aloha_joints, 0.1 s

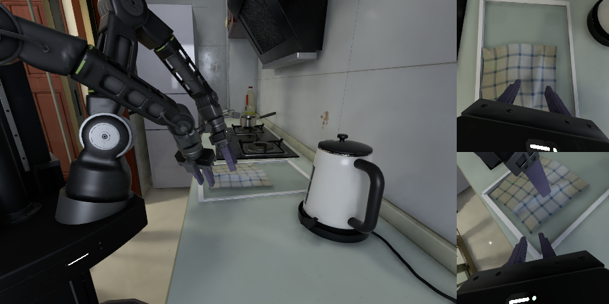R joints -77 64 1 81 19 32 134, 133 445 850, -16 45 -88, 95 32 0, 30. L joints 58 -11 -31 129 23 31 -74, 128 593 866, 29 21 -93, 58 -81 0, 61. Torso joints 500. Camera 613 14 1166, -63 71 -31, 75 66 -1
[1.013, -0.189, -0.538, 2.243, 0.406, 0.534, -1.298, 0.56, -1.340, 1.112, 0.013, 1.412, 0.329, 0.553, 2.342, 0.28, 0.500]

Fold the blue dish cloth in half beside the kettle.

[0.934, -0.142, -0.560, 2.177, 0.398, 0.575, -1.329, 0.40, -1.387, 1.152, -0.025, 1.318, 0.323, 0.616, 2.406, 0.30, 0.499]
